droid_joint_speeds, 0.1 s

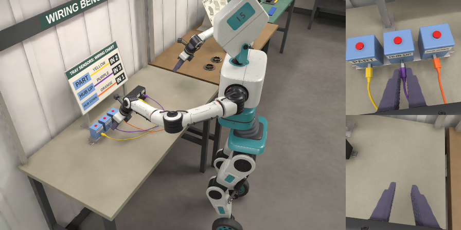R joints 115 64 -110 127 -109 79 -102, 479 -290 1009, 49 -12 -87, -23 -97 0, 34. L joints 87 43 -96 76 -103 52 25, 682 262 915, 51 -12 -85, -23 -97 0, 14. Torso joints 370. Base. Camera -19 1506 2106, 22 -75 -62, -96 -28 0

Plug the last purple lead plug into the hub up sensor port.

[0.03, -0.01, 0.02, -0.03, 0.06, 0.03, -0.04, 0.74, 0.10, -0.20, -0.10, -0.33, 0.22, -0.03, -0.17, 1.00, -0.022, -0.003, 0.001, 0.01]
